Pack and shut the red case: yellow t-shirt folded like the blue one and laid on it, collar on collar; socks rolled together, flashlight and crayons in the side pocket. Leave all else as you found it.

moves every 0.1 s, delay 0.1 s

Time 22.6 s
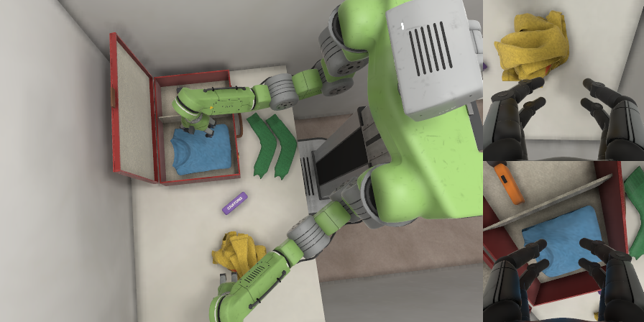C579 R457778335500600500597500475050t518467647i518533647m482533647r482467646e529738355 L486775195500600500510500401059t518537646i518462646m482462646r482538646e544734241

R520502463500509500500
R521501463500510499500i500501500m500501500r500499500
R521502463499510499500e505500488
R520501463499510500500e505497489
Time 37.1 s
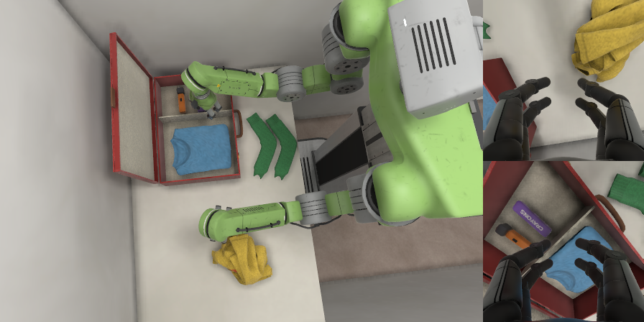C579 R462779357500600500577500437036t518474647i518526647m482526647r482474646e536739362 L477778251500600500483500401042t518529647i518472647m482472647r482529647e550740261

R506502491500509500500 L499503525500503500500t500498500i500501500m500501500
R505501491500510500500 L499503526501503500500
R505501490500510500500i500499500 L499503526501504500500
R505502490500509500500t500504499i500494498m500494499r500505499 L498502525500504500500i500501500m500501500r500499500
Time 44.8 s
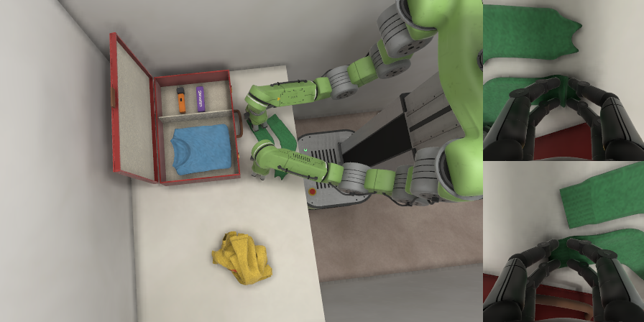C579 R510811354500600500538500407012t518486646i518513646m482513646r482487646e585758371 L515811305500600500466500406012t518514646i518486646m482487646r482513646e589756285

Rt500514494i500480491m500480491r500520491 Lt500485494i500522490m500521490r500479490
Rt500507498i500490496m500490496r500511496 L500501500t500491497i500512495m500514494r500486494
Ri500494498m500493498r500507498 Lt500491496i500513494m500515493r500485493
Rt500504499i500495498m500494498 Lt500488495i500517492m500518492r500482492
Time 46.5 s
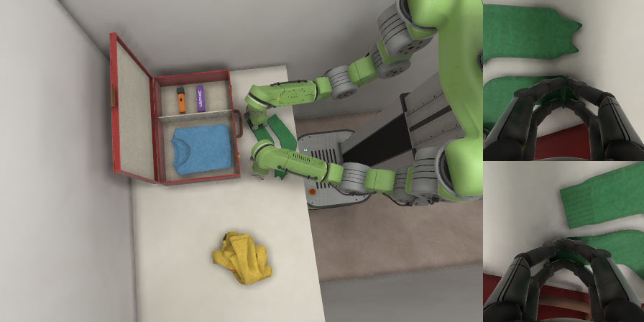C579 R510810354500600500537500407000t518494645i518504644m482505644r482495644e585758371 L515811305500600500466500406000t518509645i518493644m482492645r482508644e589756285

R502497497500497500500t500494501i500508502m500507502r500493502
R502501498500497500500t500491501i500511502m500511502r500490502
R502501497500497500500t500496501i500506502m500506502r500495502
R502501497500497500500t500493501i500508501m500508501r500492501
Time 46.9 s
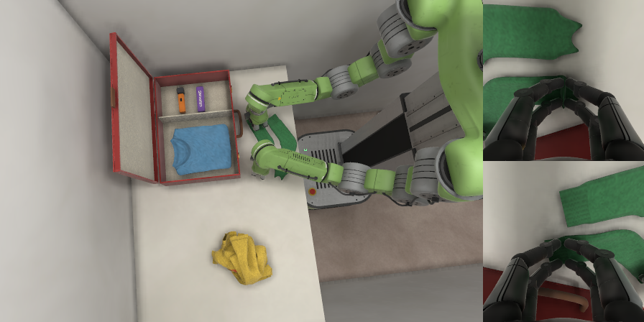C579 R511808353500600500540500409007t518488646i518511645m482511646r482489646e585758371 L515811305500600500466500406000t518509645i518493644m482492645r482508644e589756285

R502500497500497500500t500497500i500504500m500503500r500497500
R502500497t500493500i500508500m500507500r500492500
R502500497500498500500t500499500i500502500m500502500r500498500
R502500497500497500500t500494500i500506500m500506500r500493500
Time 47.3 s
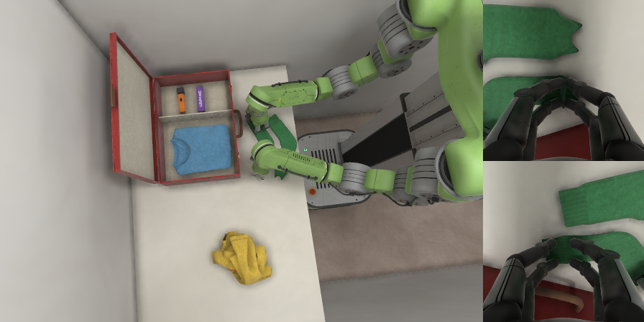C579 R511808352500600500544500410020t518482647i518518646m482518647r482482647e585757371 L515811305500600500466500406000t518509645i518493644m482492645r482508644e589756285

R502501497500497500500t500495500i500505500m500505500
R502503498r500495500
R501505499
R501506500
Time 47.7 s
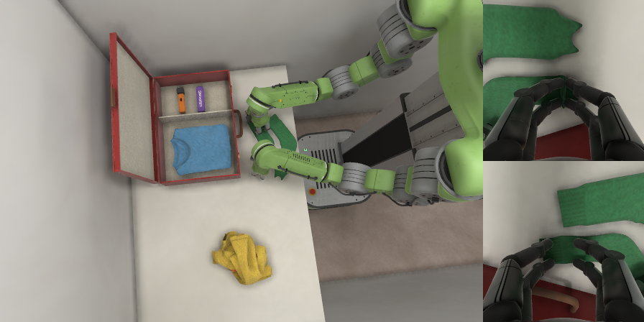C579 R512808351501600500547500412032t518476647i518524646m482524647r482476647e585757371 L515811305500600500466500406000t518509645i518493644m482492645r482508644e589756285

R501506500
R501507500
R501506500
R501504500
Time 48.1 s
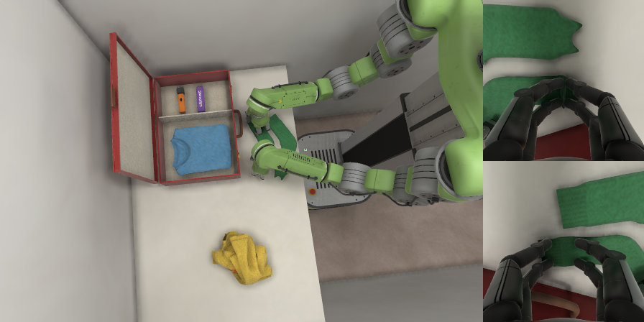C579 R512810351501600500547500412033t518475647i518525646m482524647r482475647e585758371 L515811305500600500466500406000t518509645i518493644m482492645r482508644e589756285

R501503500m500501500
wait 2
Rt500503499i500496499m500495499r500504499
Rt500510497i500486496m500486496r500514496
Rt500516495i500478492m500477492r500523492
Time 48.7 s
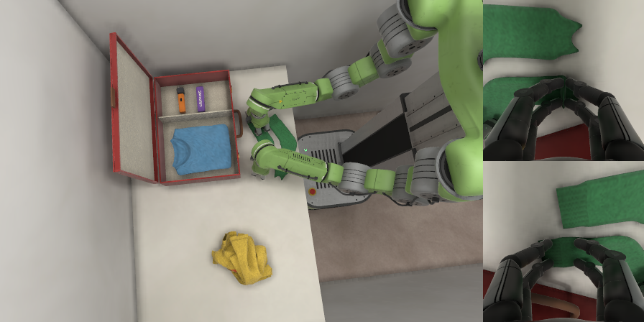C579 R512811351500600500547500412030t518477646i518523646m482523646r482477646e585758371 L515811305500600500466500406000t518509645i518493644m482492645r482508644e589756285

Rt500515495i500479492m500479492r500521492
Rt500507498i500491497m500490497r500509497
Rt500501501i500499501m500497500r500503500
Rt500496502i500506503m500503502r500497502
Rt500491503i500513505m500511504r500490504
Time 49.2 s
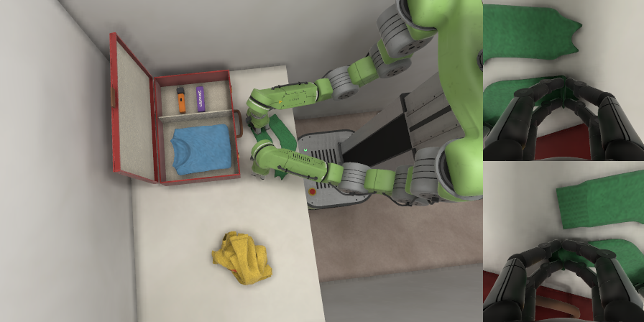C579 R512811351500600500547500412000t518490643i518506641m482508642r482491642e585759371 L515811305500600500466500406000t518509645i518493644m482492645r482508644e589756285

Rt500489503i500515505m500513504r500488504
Rm500511503
Ri500505502m500508502r500493502
Rt500501501i500500501m500503501r500498501
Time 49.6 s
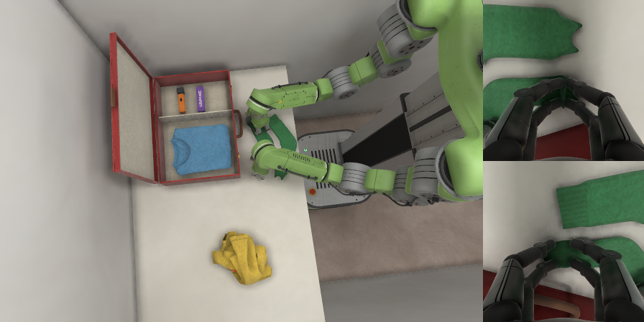C579 R512811351500600500547500412023t518480646i518519646m482518646r482482646e585758371 L515811305500600500466500406000t518509645i518493644m482492645r482508644e589756285

Rt500506498i500492498m500493498r500507498
R501503500t500512496i500483494m500483494r500517494
Rt500516494i500478491m500477491r500523491
Rt500509497i500488495m500487495r500513495
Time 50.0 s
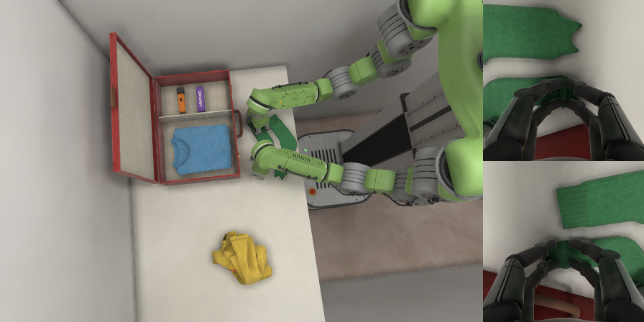C579 R512811351500600500547500412012t518485645i518513644m482513644r482487644e585759371 L515811305500600500466500406000t518509645i518493644m482492645r482508644e589756285

Rt500502500i500498500m500495499r500505499
Rt500500501i500499501m500496500r500503500
Rt500497502i500504503m500501502r500498502
Rt500494504i500510505m500508504r500492504
Rt500494503i500510504m500510504r500491504
Rt500499501i500501501m500502501r500499501
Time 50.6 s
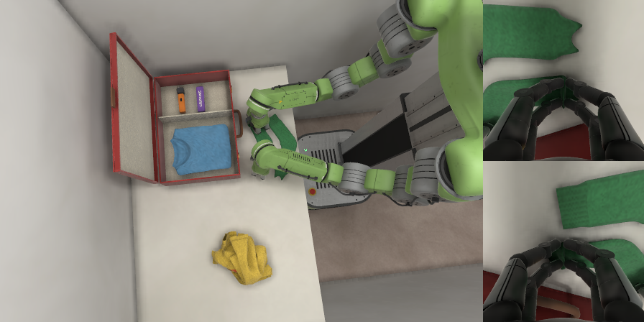C579 R512811351500600500547500412006t518488645i518510645m482509644r482490645e585759371 L515811305500600500466500406000t518509645i518493644m482492645r482508644e589756285

Rt500507497i500489496m500490497r500510497
Rt500512495i500481493m500482493r500517493
R501503500t500515493i500478489m500478489r500521489
Rr500519490
